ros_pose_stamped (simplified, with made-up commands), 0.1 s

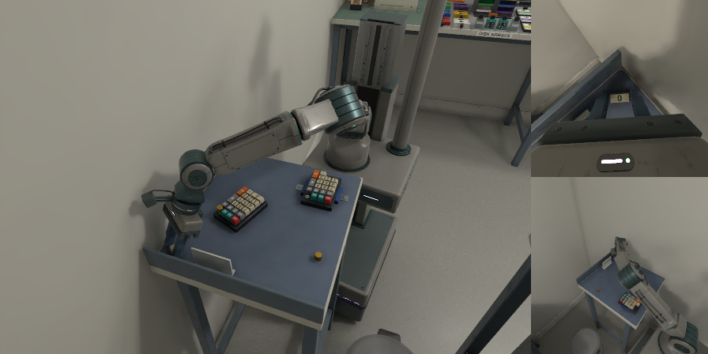R 730 -208 873, 39 -20 -90, -46 -89 0, 38. Base. Camera 1063 278 1563, -63 -40 -66, -50 87 -4
pose: {position: {x: 0.7298, y: -0.2084, z: 0.8725}, orientation: {x: 0.946, y: -0.232, z: 0.221, w: 0.053}}
gripper: {position: 0.0380}
base: {forward: 0.0000, left: 0.0000, turn_left: 0.000}

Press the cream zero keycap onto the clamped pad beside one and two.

pose: {position: {x: 0.7298, y: -0.2083, z: 0.8727}, orientation: {x: 0.946, y: -0.232, z: 0.221, w: 0.054}}
gripper: {position: 0.0000}
